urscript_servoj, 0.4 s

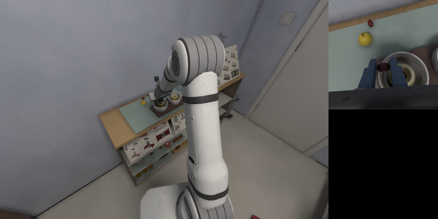R joints -6 26 113 -97 -7 -91, 674 94 921, 61 19 -77, 28 -96 -1, 23. Torso joints 437. Camera 5 137 1472, 71 -11 -70, -16 -99 0
servoj([-0.1070, 0.4580, 1.9786, -1.6917, -0.1261, -1.5819])
rq_move(202)
set_torso([0.437])

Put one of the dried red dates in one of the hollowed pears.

servoj([0.0184, 0.4836, 1.9491, -1.8891, -0.3200, -1.6293])
rq_move(206)
